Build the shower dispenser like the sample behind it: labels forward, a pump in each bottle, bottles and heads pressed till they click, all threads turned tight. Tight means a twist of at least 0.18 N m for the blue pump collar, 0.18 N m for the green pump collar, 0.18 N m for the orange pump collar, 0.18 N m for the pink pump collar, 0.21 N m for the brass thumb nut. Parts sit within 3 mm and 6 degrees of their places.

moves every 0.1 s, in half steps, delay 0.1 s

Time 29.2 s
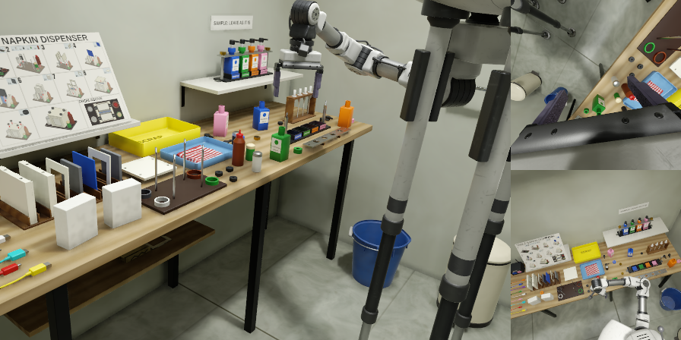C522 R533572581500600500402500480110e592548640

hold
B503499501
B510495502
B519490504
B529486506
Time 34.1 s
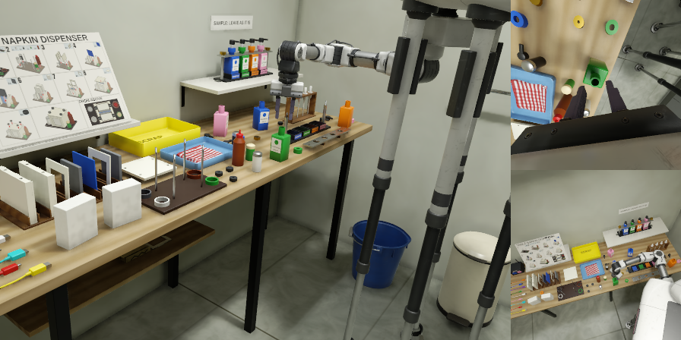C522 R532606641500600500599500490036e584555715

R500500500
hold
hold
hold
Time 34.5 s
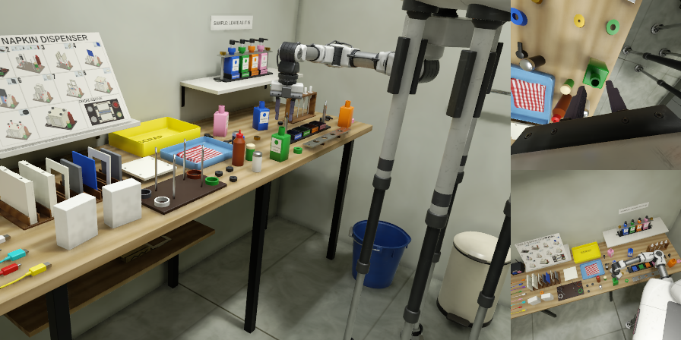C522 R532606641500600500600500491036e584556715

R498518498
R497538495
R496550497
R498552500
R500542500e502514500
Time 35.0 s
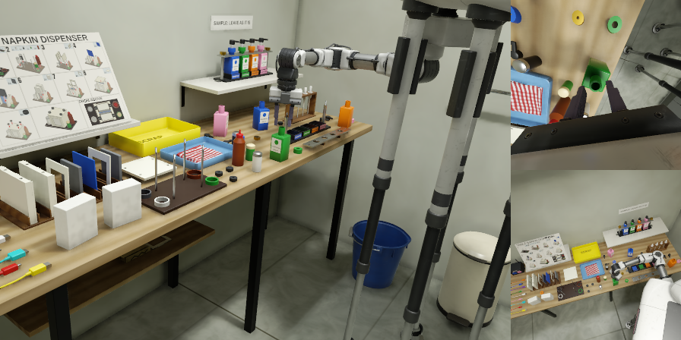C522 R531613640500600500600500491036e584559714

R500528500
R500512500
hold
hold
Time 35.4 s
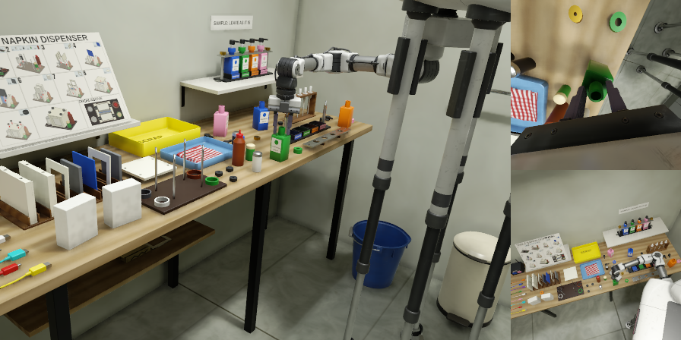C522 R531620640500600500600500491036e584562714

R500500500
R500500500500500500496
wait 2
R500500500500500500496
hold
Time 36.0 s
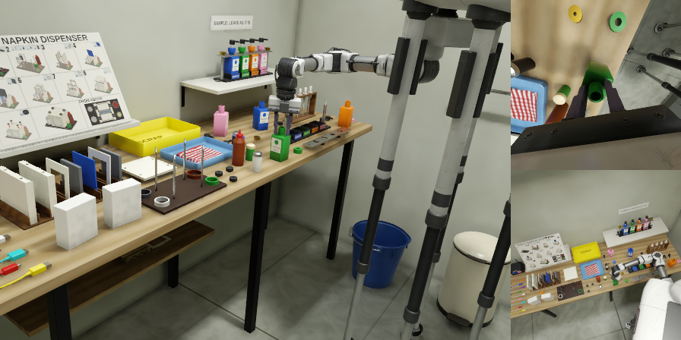C522 R531620640500600500600500491032e584562714

R500500500500500500496
hold
R500500500500500500496
hold
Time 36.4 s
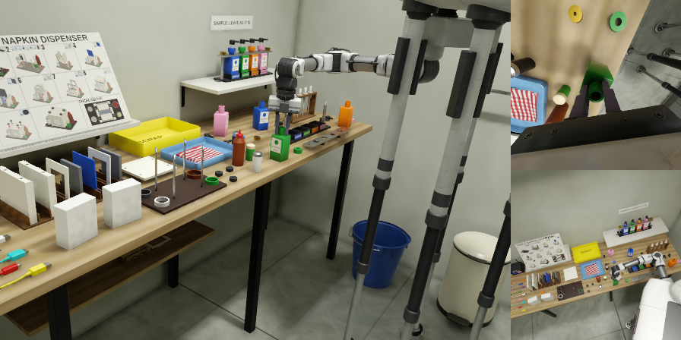C522 R531620640500600500600500491024e584562714

R500500500500500500496
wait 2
R500480500
R500454502
R501422504500496500500
R506400513500492500500e505448509
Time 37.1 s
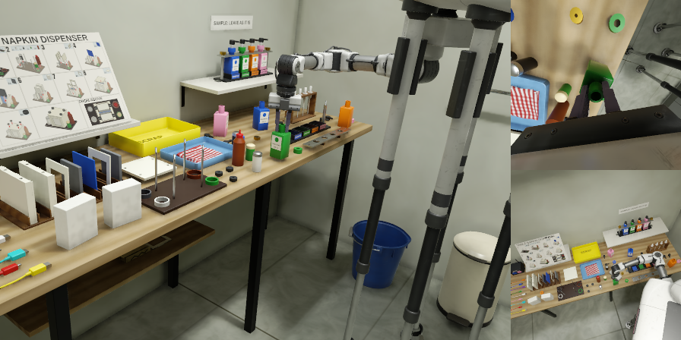C522 R531615641500600500600500491024e584560714

R513396534500480500500e519448521
R522410558500466500500
R529434581500452500500e566452550
R535458594500444500500e583454556
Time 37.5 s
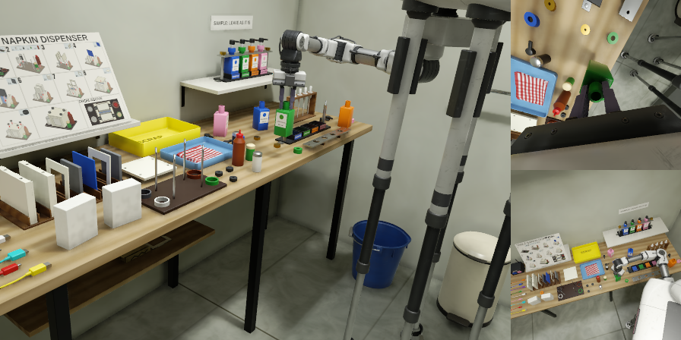C522 R534595647500600500600500505024e588551718

R536470602500440500500e588472553
R536474604502438500500e592480549
R538478604502438500500e595474542
R538478604500438500500e594484535
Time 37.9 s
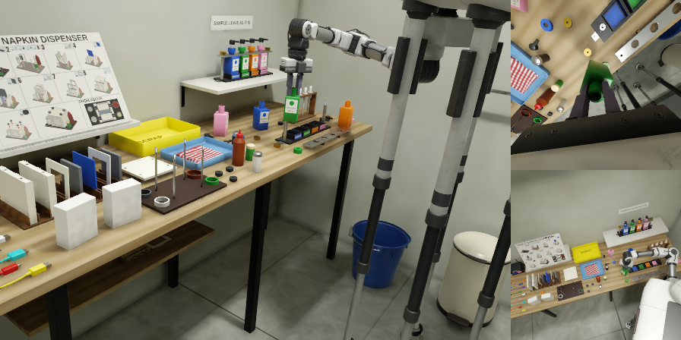C522 R542588668500600500589500546024e607544729

R538476604500438500500e595482529
R538478604500438500500e590478521
R538476604502438500500e589482516
R538480602500438500500e585478510
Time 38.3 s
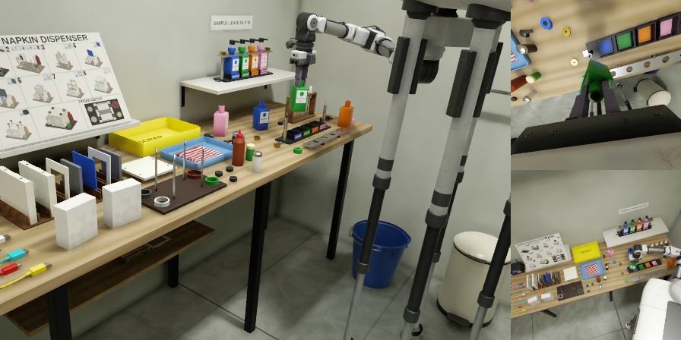C522 R551583693500600500556500583024e631539736

R536492602500438500500e580488507
R535514598500440500500e570518508
R526552574502454500500e548542507
R515584549500470500500e531554506
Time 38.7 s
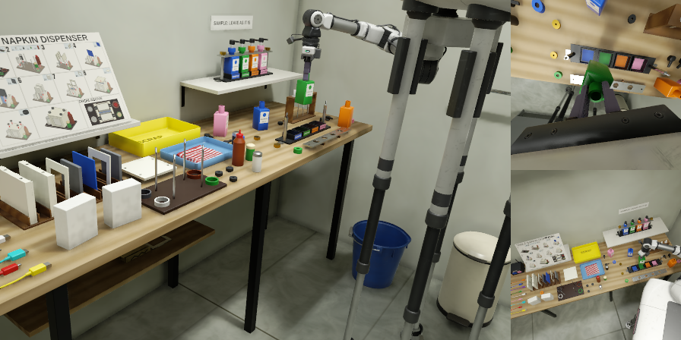C522 R558583712500600500520500598024e643539737

R507598521500486500500e522556505
R501594506
R500574498
R500546498e504518501
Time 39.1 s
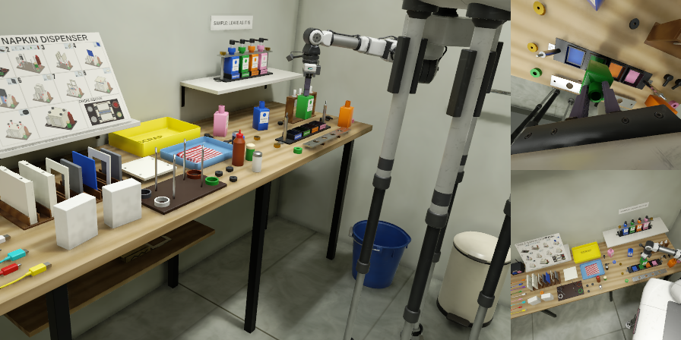C522 R560604718500600500507500600024e648553738

R500520498
R500504500
hold
hold
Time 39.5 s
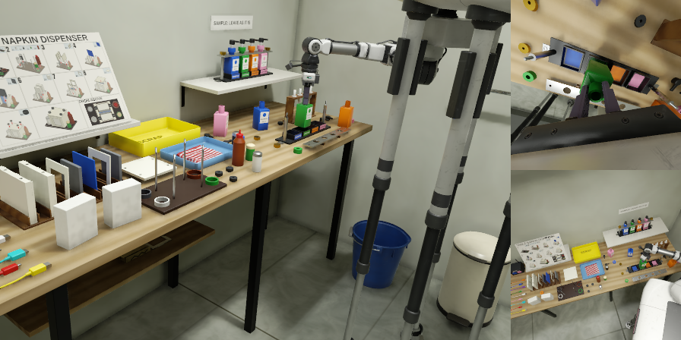C522 R560608718500600500507500600024e648553738

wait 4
R500498498
hold
hold
hold
R498508500500498500500
R496518499
R496522499
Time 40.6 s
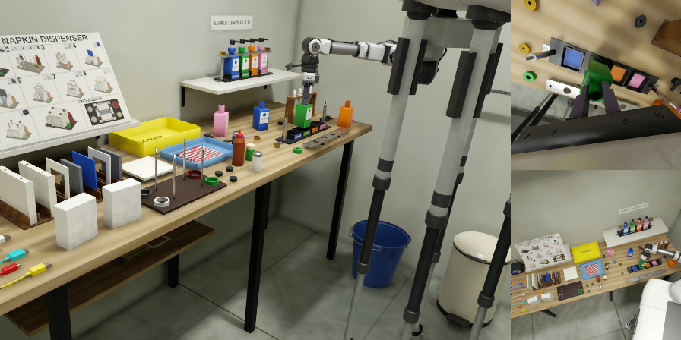C522 R560610718500600500506500600024e648554738

R498518500
R500512500
hold
R500498500
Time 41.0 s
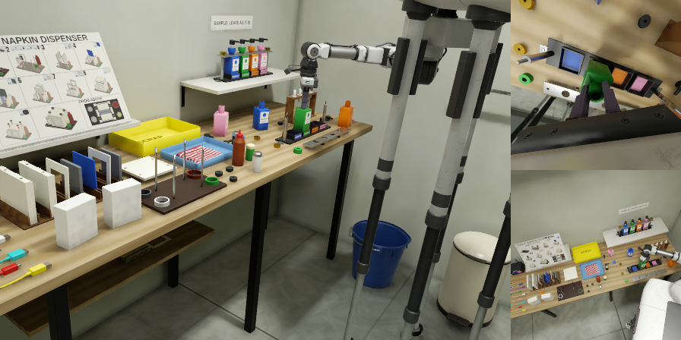C522 R559613718500600500506500600024e647556738

hold
R500500500
R500512500
R500524500
R500528500
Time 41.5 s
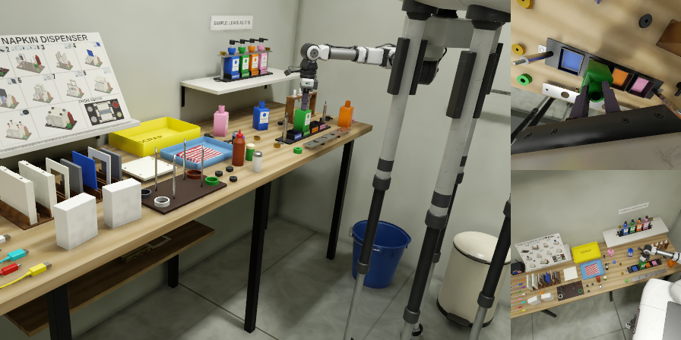C522 R559616718500600500506500600024e647558738

R500526500
R502526500
R502534500
hold
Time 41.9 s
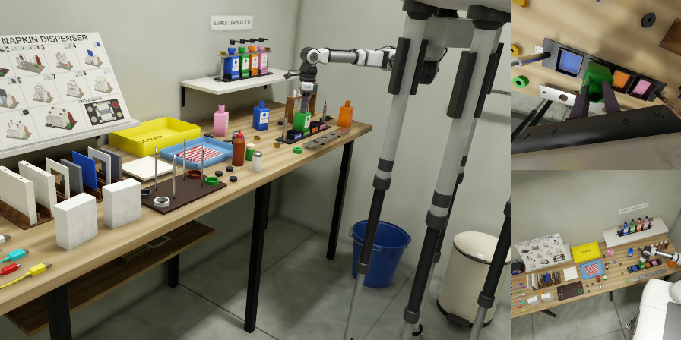C522 R559618718500600500506500600024e647559738

R502530500
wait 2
R502520500
R502510500
R502500500e502492500
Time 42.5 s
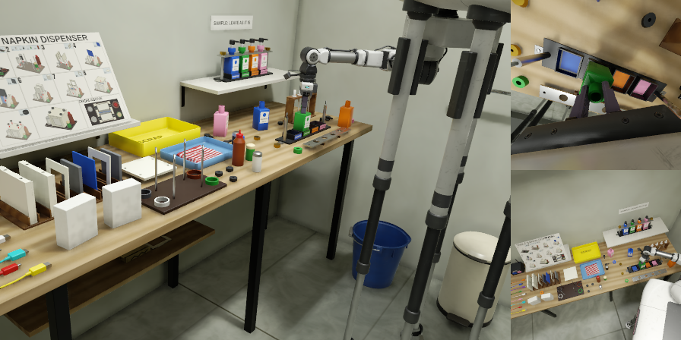C522 R559618718500600500506500600024e647559738

R502494500
R502492500
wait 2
R502494500500500500512
hold
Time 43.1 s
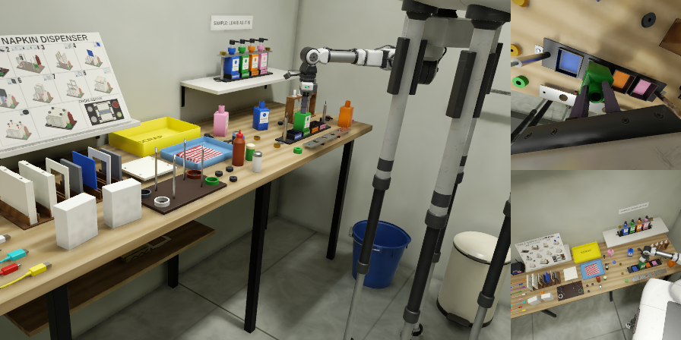C522 R559618718500600500506500600024e647558738

hold
hold
hold
hold
hold
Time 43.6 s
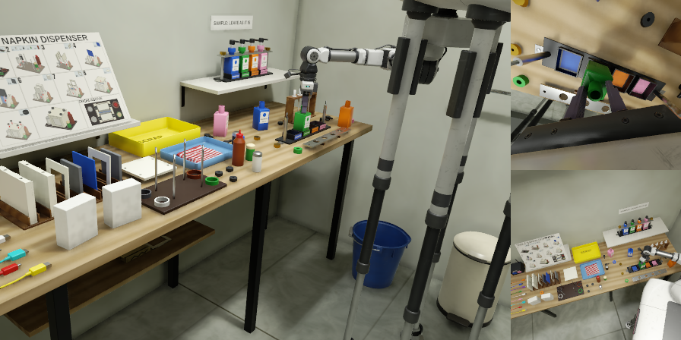C522 R559617718500600500506500600036e648558738

hold
R500484500
R496464501500502500500
R481442505500508500500
R462434511500518500500
R435450519498530500500
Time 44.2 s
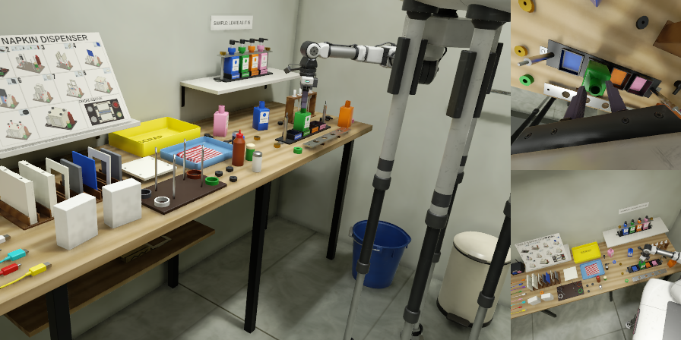C522 R557608719500600500510500600036e644553738

R416472527498540500500
R405488529500544500500
R403492529500544500500e411478484
R403494531500544500500
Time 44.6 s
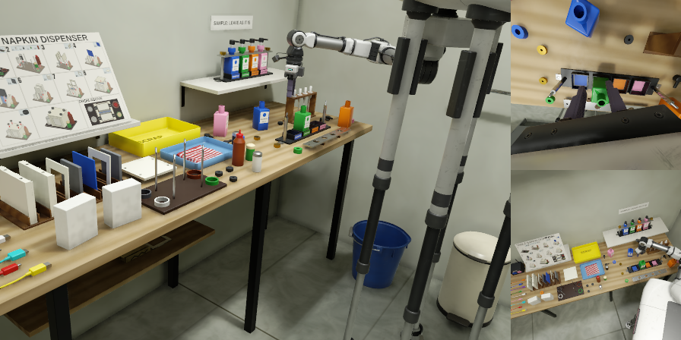C522 R542603724500600499534500594036e631551737

R405494531502544500500
R416504527502540500500
R428516522502532500500
R455526516500520502500
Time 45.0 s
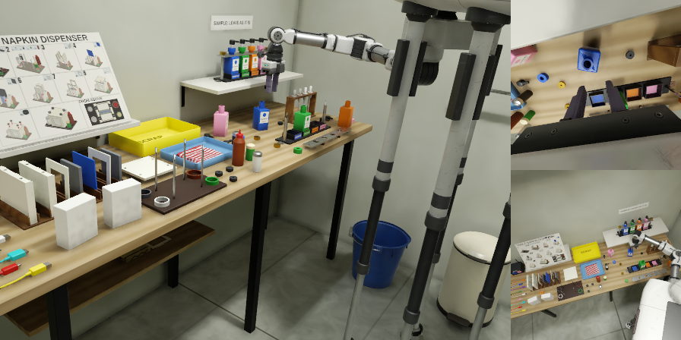C522 R522602730501600500561500579036e612549732

R481528507500510502500
R495520503
R500508500502500500500
hold
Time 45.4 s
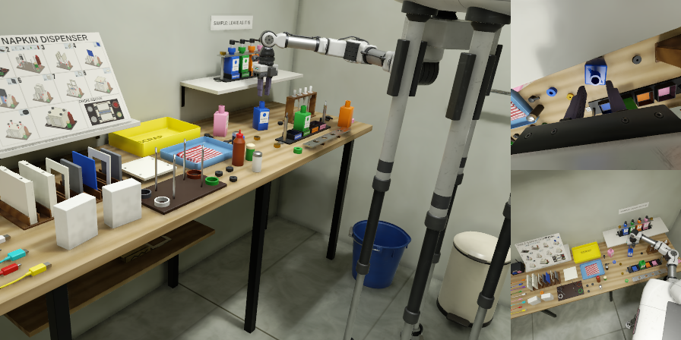C522 R516607732500600499568500573036e607552730

hold
hold
R498518502
R498538502
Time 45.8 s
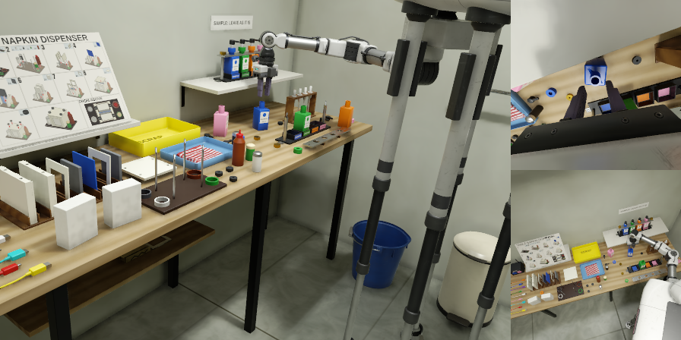C522 R516608732500600500568500573036e607553730

R498552500
R498552500
R500542500
R500530500
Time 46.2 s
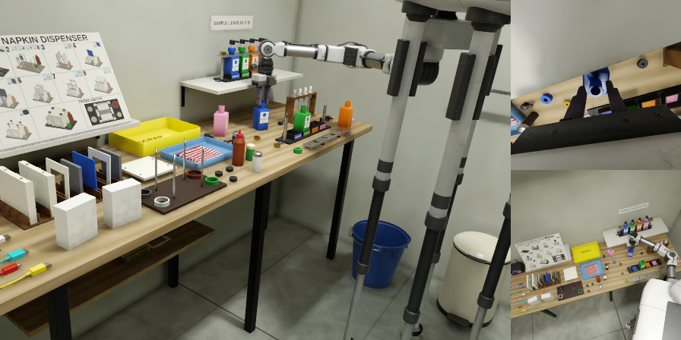C522 R516617732500600500568500573036e606557730

hold
R500504500
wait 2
R500500500500500500496
hold
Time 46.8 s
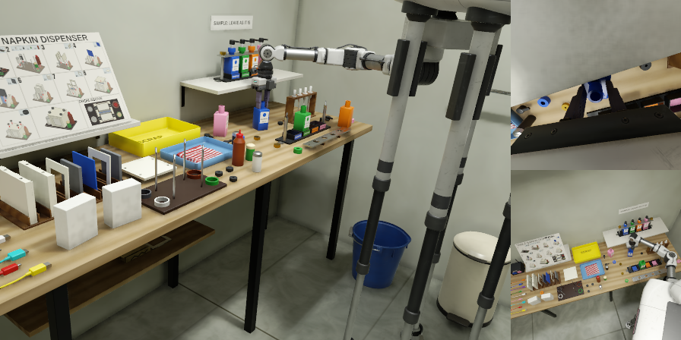C522 R516620732500600500568500573036e606559730

hold
R500500500500500500496
R500500500500500500496
R500500500500500500496
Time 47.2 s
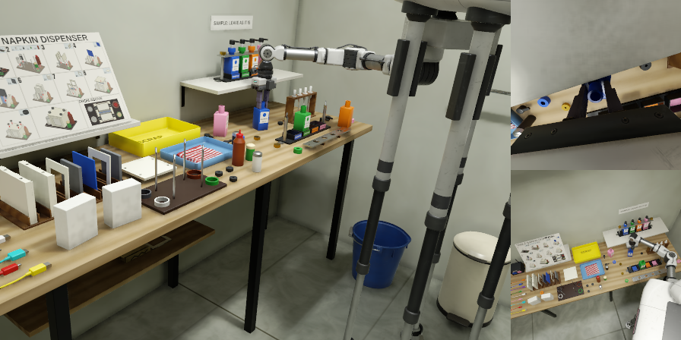C522 R516620732500600500568500573028e606559730

R500500500500500500496
R500500500500500500496
R500500500500500500496
hold
R500500500500500500496
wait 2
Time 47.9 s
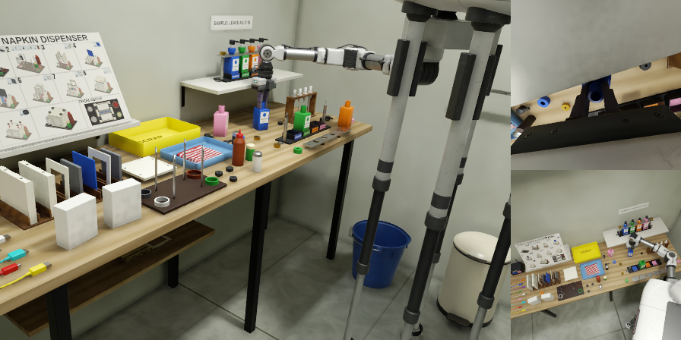C522 R516620732500600500568500573023e606559729

R500480500e502486500
R500458500e502472502
R502426500e501460504
R507406495500498500500e504458503
R523400481500492500500e521450507
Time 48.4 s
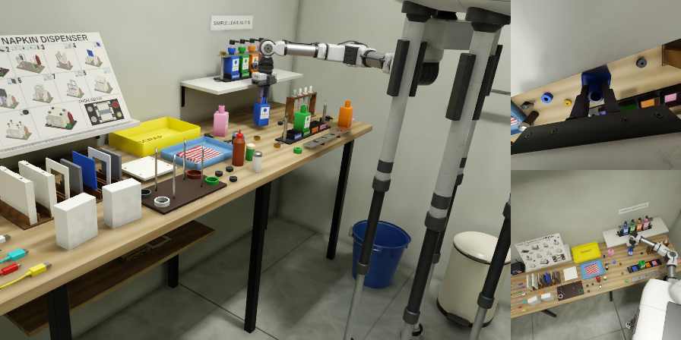C522 R516613732500600500568500573023e607555730

R546422460500484500500e540462516
R566452445500478500500e557480522
R576470436500474500500e567488524
R583488429500474500500e562494519
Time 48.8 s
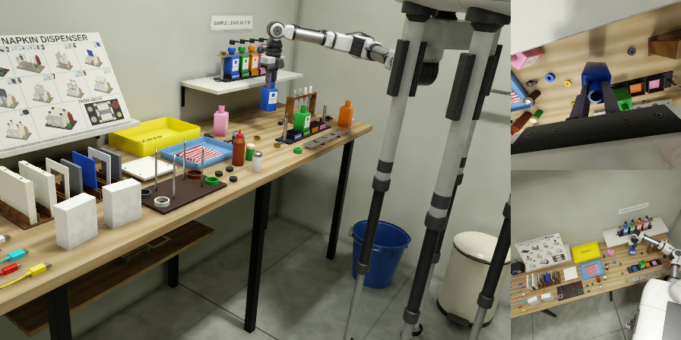C522 R527595723500600500559500581023e618547734

R583492429500474500500e562500517
R580500430500472498500e557504514
R576512436500474498500e549508511
R553546453498482498500e537528509
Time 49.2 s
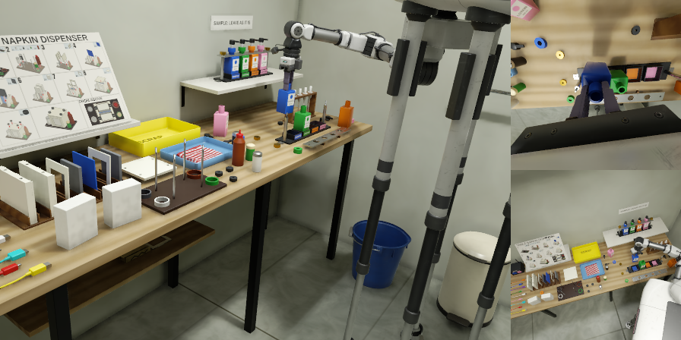C522 R543594708500600501542499591023e630547737

R528568476498490500500e520536505
R510566489
R505544497
R500520498
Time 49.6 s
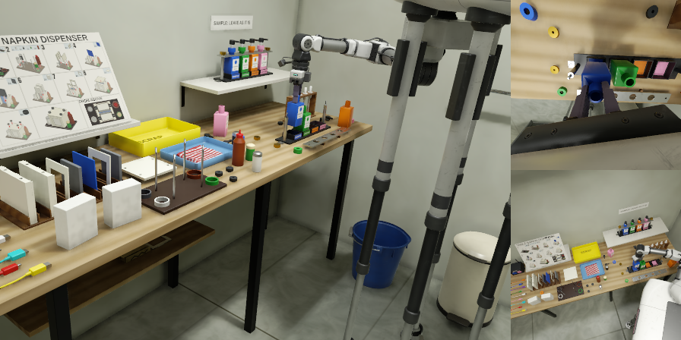C522 R549607703500600500536500593023e633554738

hold
hold
hold
hold
R500510502
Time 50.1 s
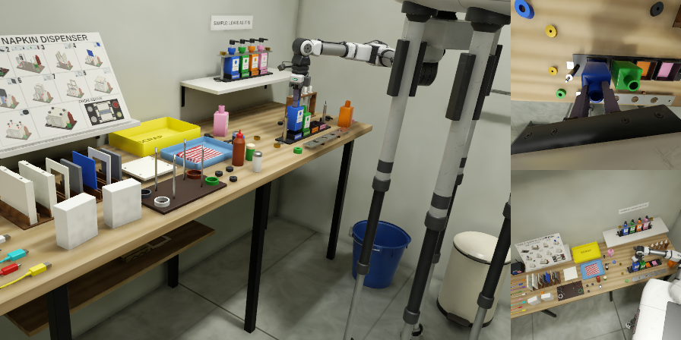C522 R549608703500600500536500593023e633554738

R497522504
R497524504
R500518500
R500510500
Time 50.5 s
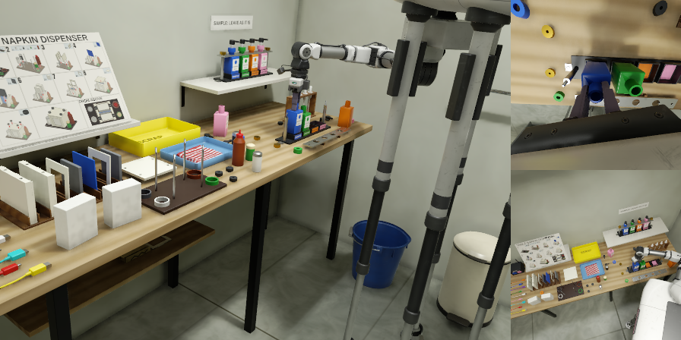C522 R549613704500600500536500593023e632556738

R500504500
hold
hold
R500512500
R502524500
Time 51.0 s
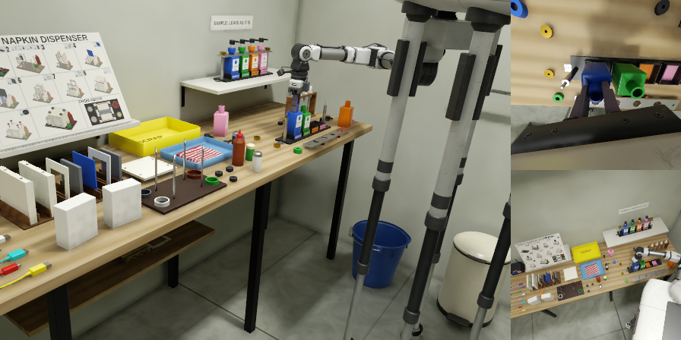C522 R549614704500600500536500593023e633558737

R502530502
R500526502
R502526502e500504500
R502534502
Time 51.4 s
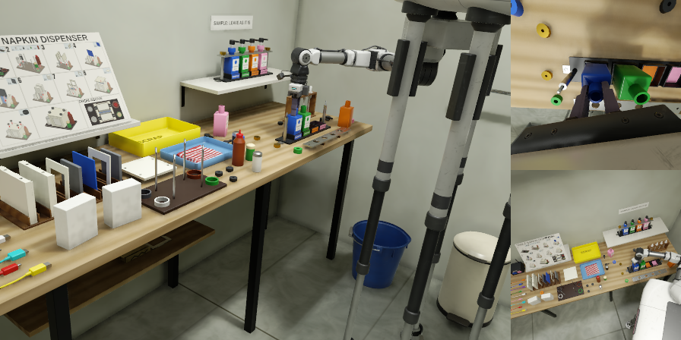C522 R549618704499600500535500594023e633560737

R502534502
hold
hold
R501522504
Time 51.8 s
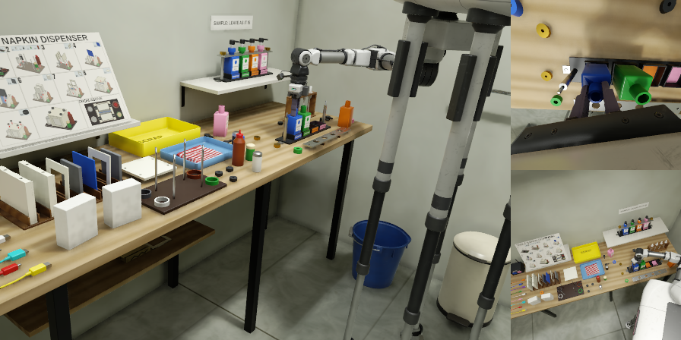C522 R548618703499600501535500593023e632559737

R501512504
R501502504
R502494502
R502492502
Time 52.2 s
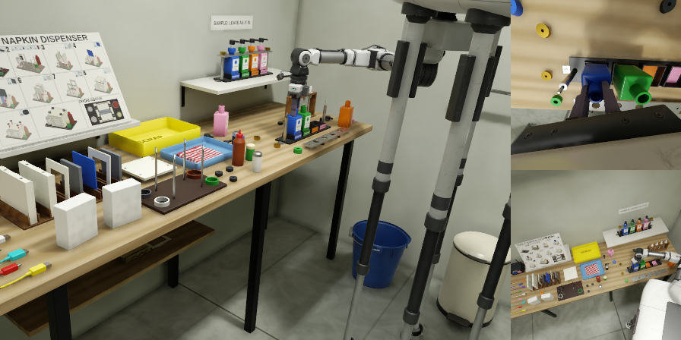C522 R548618703500600500535500594023e632559737

hold
hold
R501494504500500500513
hold
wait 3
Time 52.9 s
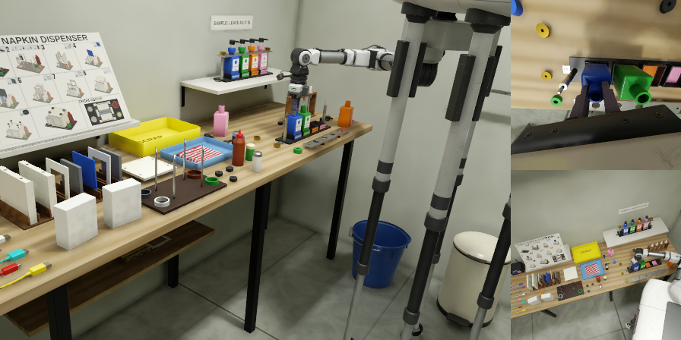C522 R548618703500600500535500594023e632559737

hold
hold
hold
hold
R500480498
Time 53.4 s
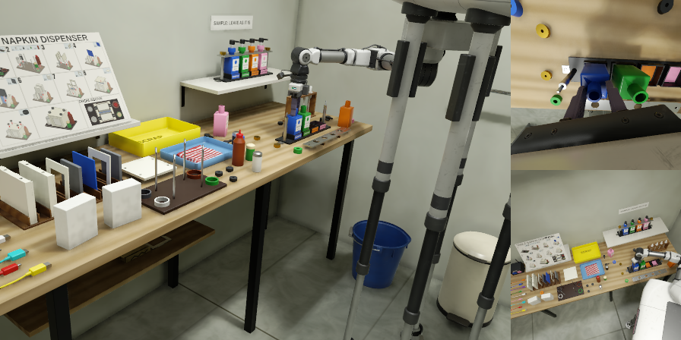C522 R549617704500600500535500593036e633559737

R494458497
R470440496505504507500
R441436492512510514500e455458492
R411456488517514521500e433460485
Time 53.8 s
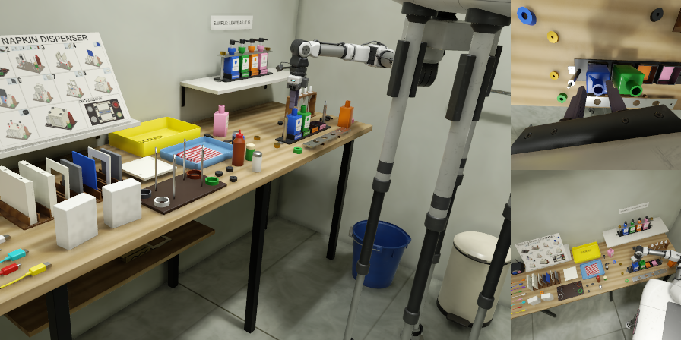C522 R543606703495600505539498592036e628553737

R391480483520518527500
R383496482522520529500
R381496481522520531500
R383496482520518531500
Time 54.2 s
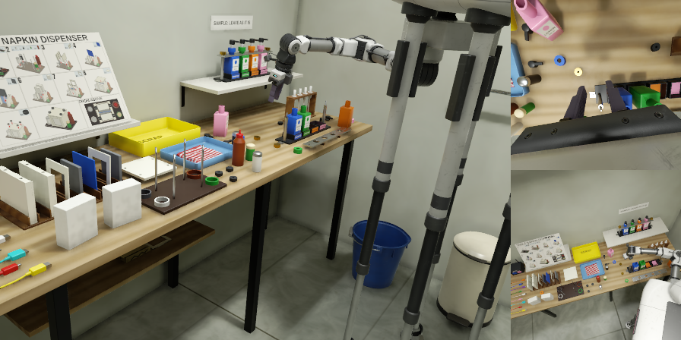C522 R519603700478595522552493585036e611550731

R383494484520518533500e424494463
R383494484519518535500
R385496482517516535500
R393504483516514532500
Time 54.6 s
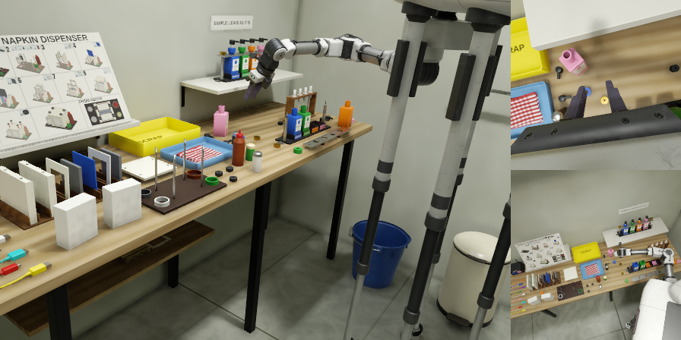C522 R495602696460584537563496577036e594550723

R407512487514512528500
R439524491509508519500
R472532496
R494524499501500504500
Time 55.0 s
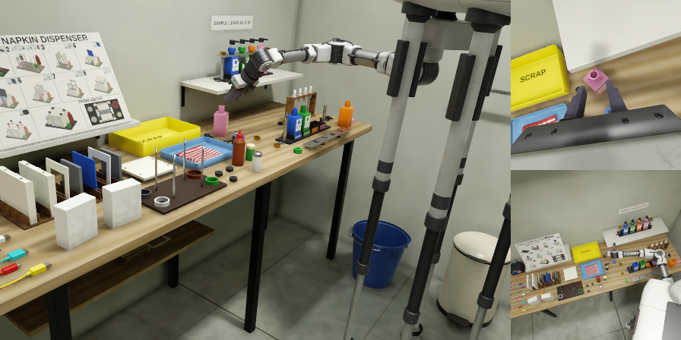C522 R481605694452575545568499573036e586553716

hold
hold
hold
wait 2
R491510507
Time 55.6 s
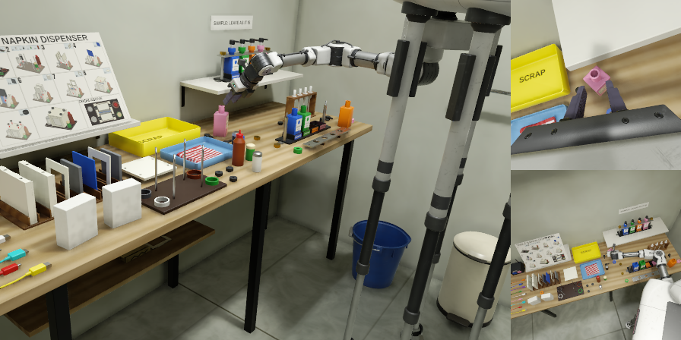C522 R481607694451574546568500573036e586555716

R482522516500502498500
R475534521e488510488
R472540524
R477534521
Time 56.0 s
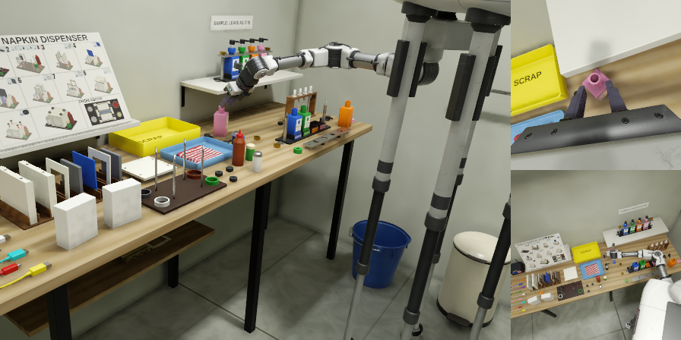C522 R476613698452575546568499573036e583557714

R484526516
R488518511
R491514509
R495508505
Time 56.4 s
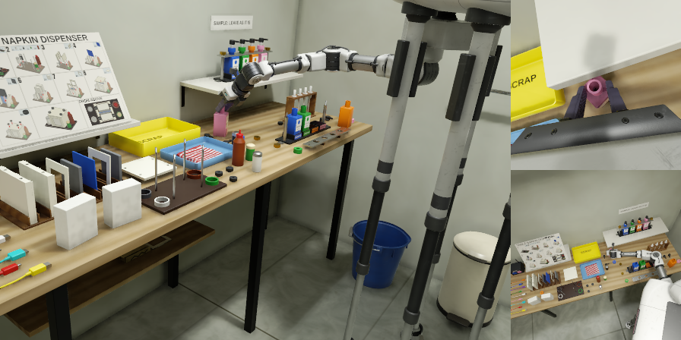C522 R474617700452574546568499573036e582560713

hold
R500500500
hold
R500500500500500500496
R500500500
hold
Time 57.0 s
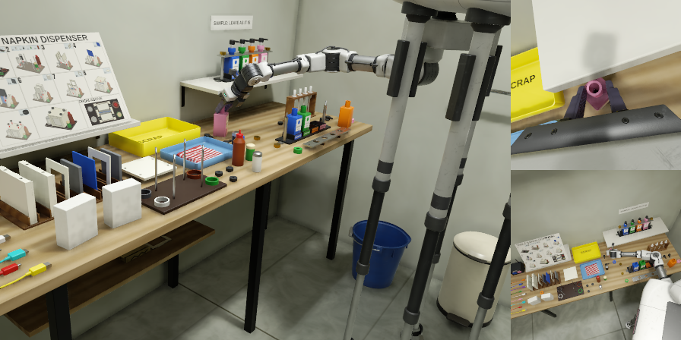C522 R473618701452574546568499573036e582560713

hold
R500500500500500500496
hold
R500500500500500500496
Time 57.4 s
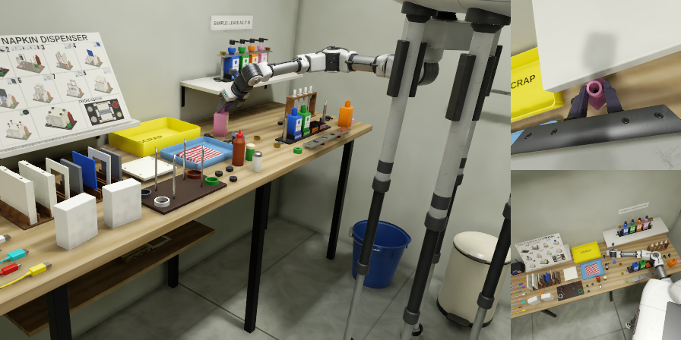C522 R473618701452574546568499573028e582560713

hold
R500500500500500500496
hold
R500500500500500500496
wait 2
R517496508
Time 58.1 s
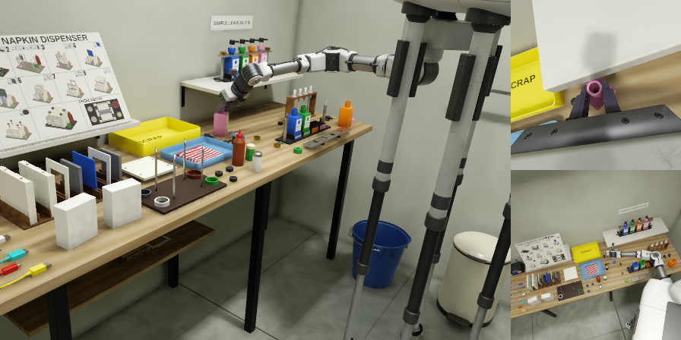C522 R473618701452574546568499573024e582560713

R538492517
R565484529
R586478536e575482559
R597474542e585474560
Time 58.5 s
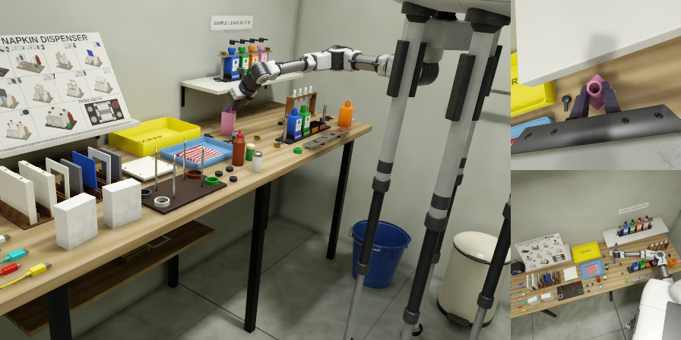C522 R483616705452575546568499573024e588559718

R593470541e587474555
R569444530
R542414518
R531400510500502500500
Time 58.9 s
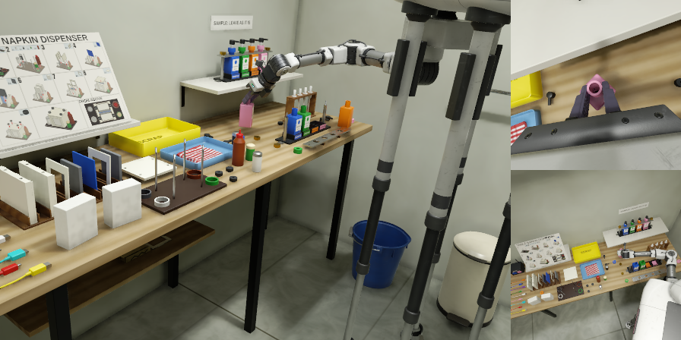C522 R500605712452575546568500573024e607551730

R537402511500506500500e533444511
R560424518500510500500e548450515
R585448528500514500500
R600468534500518500500
